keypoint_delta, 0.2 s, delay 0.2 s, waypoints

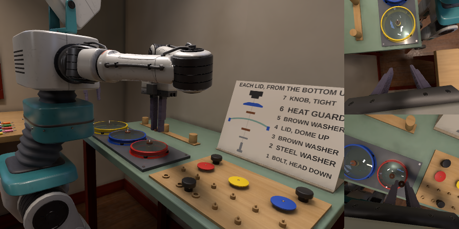R -44 200 759, 0 100 0, 77 0 -64, 23. L -452 174 1254, 11 99 -13, -74 0 -68, 60. Base. Camera 308, 1 19 98, 100 -4 0

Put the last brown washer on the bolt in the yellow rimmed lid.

R470500543503500499494500502 L501500500499499499499499499 B500500500
